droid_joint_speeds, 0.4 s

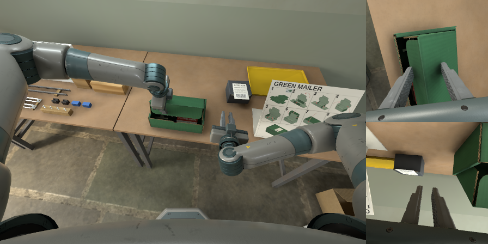R joints 56 37 -111 130 -24 -107 110, 552 -190 151, 92 -16 -35, 18 98 3, 20. L joints 84 26 -108 108 57 -69 -7, 620 77 139, 35 -4 -94, 93 -14 35, 59. Torso joints 805. Base. Head 0 56. Camera 125 -2 738, 56 0 -83, 0 -100 0

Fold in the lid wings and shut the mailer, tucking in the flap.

[0.00, 0.01, 0.00, 0.00, 0.00, 0.01, 0.00, 0.84, -0.20, 0.04, -0.10, 0.20, -0.75, -0.10, 0.40, 0.54, 0.001, 0.000, 0.000, 0.000, 0.00, 0.00]
